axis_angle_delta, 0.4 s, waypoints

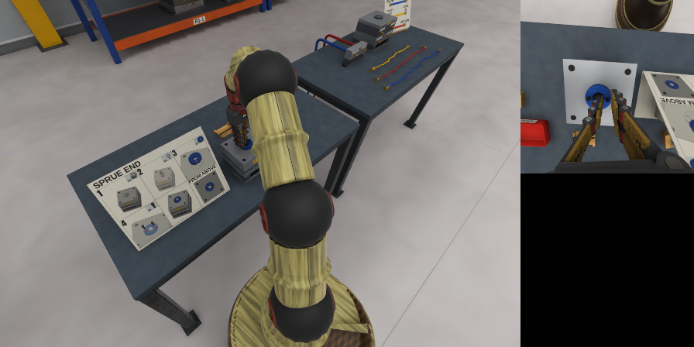R 579 -381 171, 0 0 -100, 0 100 0, 16. Camera 28 130 910, 41 -46 -79, -75 -66 0

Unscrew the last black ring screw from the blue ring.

position: -0.1 0.0 0.0; rotation: 0.00 -0.01 -1.00 53.1
